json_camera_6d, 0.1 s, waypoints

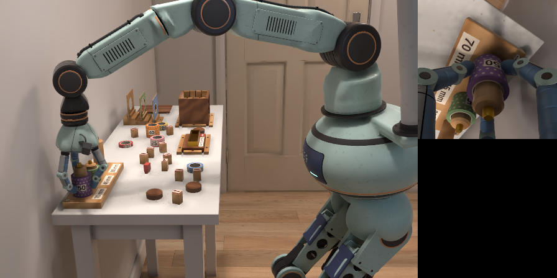R -300 105 1132, 2 95 32, -100 1 4, 37, tips 0 -26 146, 24 13 146, -23 13 146. Camera 501, -2 -95 -32
{"arm": {"position": [-0.300, 0.105, 1.132], "rotation": [-0.034, 0.323, -0.946, -0.999, 0.008, 0.038], "gripper": 0.037, "thumb": [0.000, -0.026, 0.146], "index": [0.024, 0.013, 0.146], "middle": [-0.023, 0.013, 0.146]}}

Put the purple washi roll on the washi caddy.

{"arm": {"position": [-0.300, 0.105, 1.133], "rotation": [-0.025, 0.323, -0.946, -0.999, 0.012, 0.031], "gripper": 0.068, "thumb": [0.000, -0.042, 0.146], "index": [0.037, 0.021, 0.147], "middle": [-0.037, 0.021, 0.147]}}
